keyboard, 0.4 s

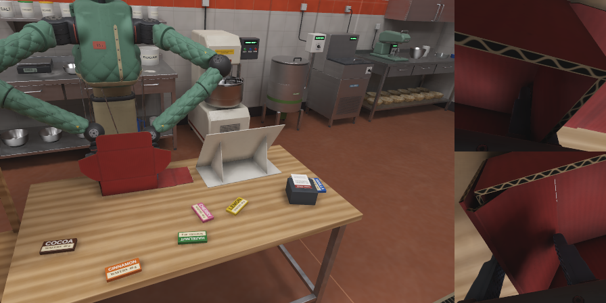R -520 787 1127, 20 93 -30, 94 -10 33, 54. L -303 820 1192, 12 93 -35, 94 0 34, 3. Base. Camera 841, 3 48 88, 100 -6 0

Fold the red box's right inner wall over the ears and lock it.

R> a12 f22 s4 k1 j4 x19 L> x3
